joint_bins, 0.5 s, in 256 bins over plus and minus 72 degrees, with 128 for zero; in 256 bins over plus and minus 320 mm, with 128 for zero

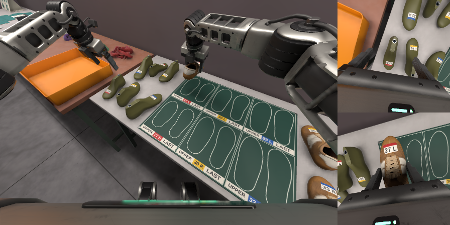R joints 92 8 -99 45 -102 79 -106, 651 -131 128, 29 -20 -94, -57 -82 0, 65. L joints 83 37 -69 54 -101 83 -11, 634 307 153, 26 -13 -96, -43 -90 0, 110. Torso joints 362. Base. Head 0 53. Camera 115 0 447, 61 0 -80, 0 -100 0

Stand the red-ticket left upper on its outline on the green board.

124 125 127 121 128 125 126 144 128 128 128 128 128 128 128 255 128 128 128 128 128 128
